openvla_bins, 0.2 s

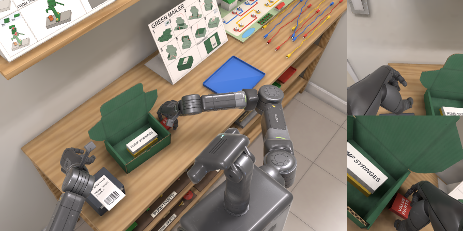R -25 30 1444, -1 59 81, -76 -53 38, 41, tips 15 9 124, 15 85 125, 7 43 74, -10 40 66, -21 39 59. L -294 133 1155, 28 0 96, 89 38 -26, 18, tips 15 -24 124, 15 -70 125, 6 -43 74, -10 -40 66, -21 -39 60. Base. Camera 2018, 2 -59 -81

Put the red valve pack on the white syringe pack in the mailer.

128 128 128 128 128 128 83 128 133 128 128 124 128 128 128 128 128 128 128 128 128 128 128 128 128 128 128 128 47 128 128 128 128 128 128 128 128 128 128 128 128 128 128 128 128 128 128
